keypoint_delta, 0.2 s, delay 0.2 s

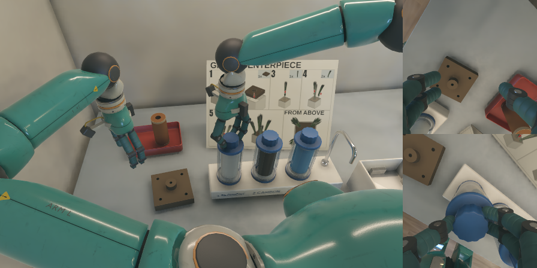R 57 508 513, 1 100 -1, 73 0 69, 32, tips 0 -25 145, 12 23 146, -12 25 146. L -208 511 478, 1 100 -1, -64 1 77, 73, tips 0 46 145, 12 -45 146, -12 -45 147. Base. Camera 710, -3 69 72, 100 4 0

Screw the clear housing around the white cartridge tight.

R502500501488499510512499492t500498500i500502500m500502500 L500499500498500504503501497t500500500i500500500m500500500 B500500500
